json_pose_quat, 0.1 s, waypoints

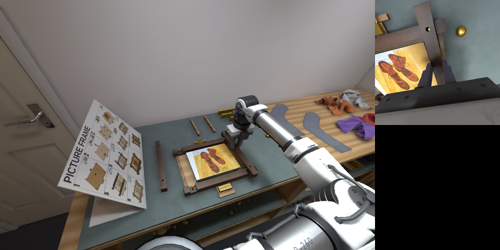R 620 -380 925, -1 -2 -100, 0 -100 2, 25. Base. Camera 252 -25 1427, 74 -23 -64, -30 -96 0
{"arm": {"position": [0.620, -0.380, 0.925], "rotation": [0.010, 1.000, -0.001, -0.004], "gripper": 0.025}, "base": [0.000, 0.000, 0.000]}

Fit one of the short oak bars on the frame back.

{"arm": {"position": [0.619, -0.380, 0.921], "rotation": [0.003, 1.000, -0.004, -0.005], "gripper": 0.000}}
